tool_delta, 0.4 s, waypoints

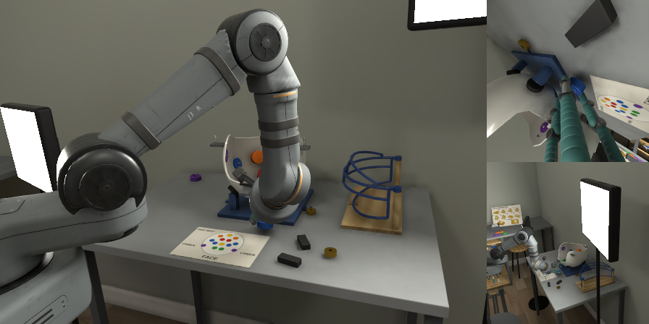R 27 391 841, -10 58 81, 4 81 -58, 47. Base. Camera 437, -2 29 96, 100 7 0

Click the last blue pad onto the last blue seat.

R506466447493501538495
